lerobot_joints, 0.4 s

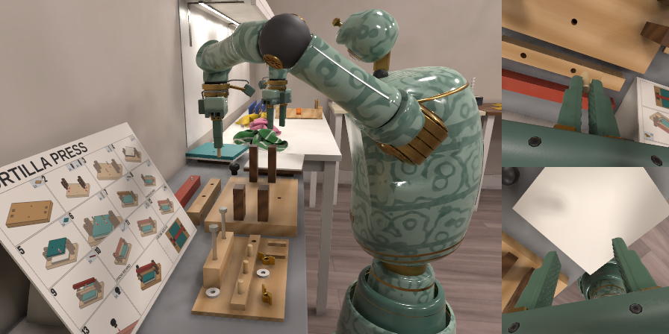R joints 150 64 -115 128 -102 114 -122, 390 -278 180, 1 0 -100, -58 -81 0, 56. L joints 140 16 -117 85 -83 98 -148, 528 73 190, -1 1 -100, -8 100 1, 9. Torso joints 227. Base. Camera 344 970 397, 10 -95 -29, -99 -11 -1
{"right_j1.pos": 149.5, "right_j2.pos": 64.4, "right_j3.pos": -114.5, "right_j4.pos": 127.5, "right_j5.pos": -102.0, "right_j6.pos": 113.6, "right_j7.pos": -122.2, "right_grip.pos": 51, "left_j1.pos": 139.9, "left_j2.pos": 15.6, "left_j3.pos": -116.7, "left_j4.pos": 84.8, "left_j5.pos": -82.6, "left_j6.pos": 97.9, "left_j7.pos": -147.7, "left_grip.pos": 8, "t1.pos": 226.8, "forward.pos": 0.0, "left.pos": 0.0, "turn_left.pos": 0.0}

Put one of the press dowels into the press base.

{"right_j1.pos": 149.5, "right_j2.pos": 64.3, "right_j3.pos": -114.5, "right_j4.pos": 127.6, "right_j5.pos": -102.0, "right_j6.pos": 113.6, "right_j7.pos": -122.1, "right_grip.pos": 51, "left_j1.pos": 140.0, "left_j2.pos": 15.8, "left_j3.pos": -116.6, "left_j4.pos": 84.9, "left_j5.pos": -82.6, "left_j6.pos": 97.8, "left_j7.pos": -147.6, "left_grip.pos": 0, "t1.pos": 226.8, "forward.pos": 1.4, "left.pos": 3.5, "turn_left.pos": -1.6}
